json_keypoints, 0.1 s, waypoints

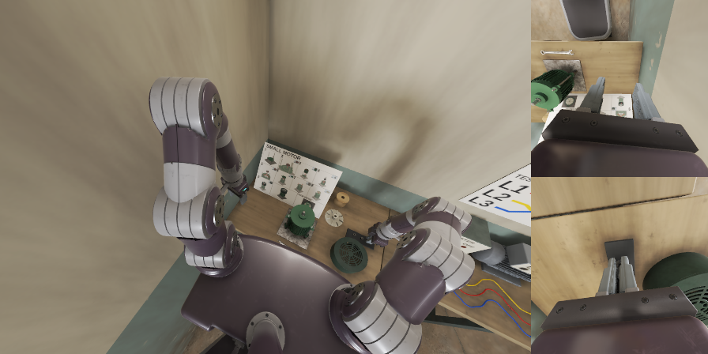R 430 -365 35, 1 0 -100, -100 4 -1, 9. L 285 262 299, 0 0 -100, 28 96 0, 50. Base. Camera 9 26 946, 52 22 -83, 38 -92 0
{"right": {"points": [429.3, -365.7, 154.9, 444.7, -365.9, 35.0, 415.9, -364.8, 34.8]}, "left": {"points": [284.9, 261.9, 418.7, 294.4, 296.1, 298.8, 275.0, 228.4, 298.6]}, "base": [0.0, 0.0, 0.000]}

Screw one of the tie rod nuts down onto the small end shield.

{"right": {"points": [429.0, -327.0, 211.9, 439.5, -325.7, 91.9, 419.7, -328.7, 91.8]}, "left": {"points": [284.4, 261.2, 418.1, 294.0, 295.3, 298.2, 273.9, 227.8, 298.1]}, "base": [0.7, 0.6, 0.001]}
